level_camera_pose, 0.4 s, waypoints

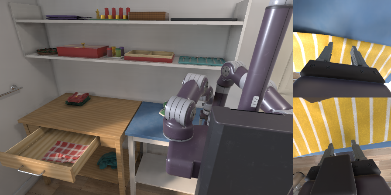R 421 691 875, 5 96 26, 98 1 -20, 57. L 445 697 1015, 3 99 12, 98 -1 -20, 57. Base. Camera 1537, 0 42 91, 100 -1 0
R605673469505596526598501480057 L611674504503599512598499480057 B500500500

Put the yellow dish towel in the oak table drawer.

R605675469507592539598501480057 L612677504
